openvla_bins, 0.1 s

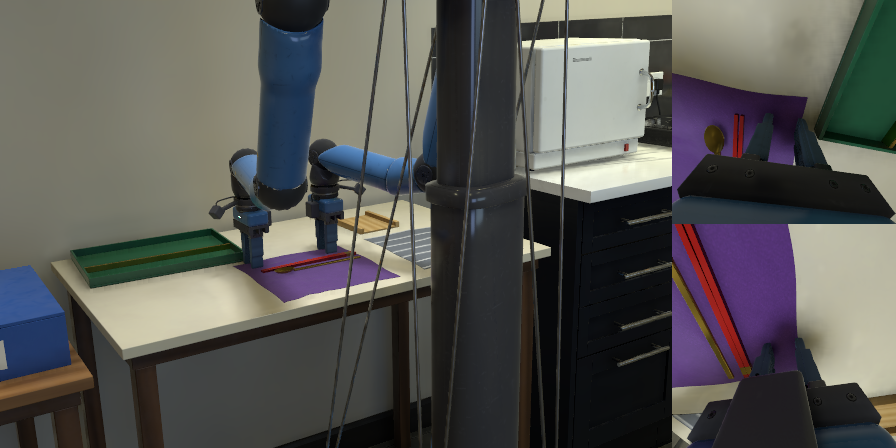R -22 53 1939, 3 96 26, -48 -21 85, 32. L -191 83 1850, 4 96 27, -49 -22 85, 32. Base. Camera 568, -4 -96 -26

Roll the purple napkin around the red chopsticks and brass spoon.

128 128 128 127 128 128 86 128 128 128 127 128 128 86 128 128 128
